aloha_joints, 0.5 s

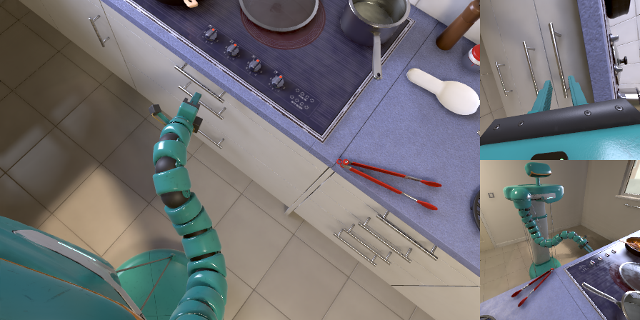R joints -62 7 13 27 -11 -27 -41, 608 267 77, 81 34 -47, 50 0 87, 32. Torso joints 588. Camera 248 -109 1054, 29 15 -94, 61 -79 6
[-1.077, 0.122, 0.233, 0.472, -0.195, -0.463, -0.715, 0.29, 0.588]

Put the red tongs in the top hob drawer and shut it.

[-1.092, 0.164, 0.230, 0.386, -0.200, -0.386, -0.716, 0.29, 0.588]
